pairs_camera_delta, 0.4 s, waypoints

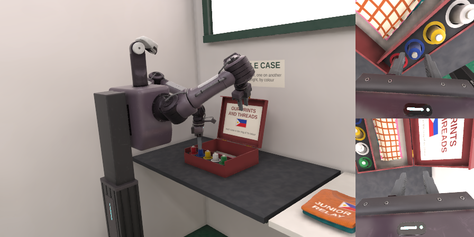R 352 -67 1583, 24 74 63, 68 -59 44, 36. L 131 159 1738, 7 97 21, -13 22 -97, 42. Base. Camera 653, -8 -97 -21

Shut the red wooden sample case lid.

R: position x=-7 y=-93 z=-19 rotation rx=-0.1 ry=+0.0 rz=+0.0 | L: position x=-7 y=-92 z=-19 rotation rx=+0.1 ry=+0.0 rz=+0.0 | base forward=+0 left=+0 turn_left=+0.0
